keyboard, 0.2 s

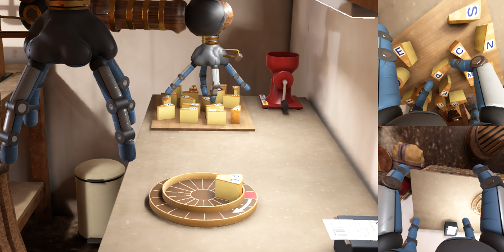R -164 262 762, 0 100 0, 64 0 77, 195, tips 0 -110 179, 109 0 179, 0 109 179, -109 0 179. L 76 496 1870, 0 100 0, 27 0 -96, 68, tips 0 44 179, 143 0 160, 0 -44 179, -146 0 158. Base. Camera 573, 0 31 95, 100 -1 0

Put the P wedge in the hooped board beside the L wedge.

L> f12 s1
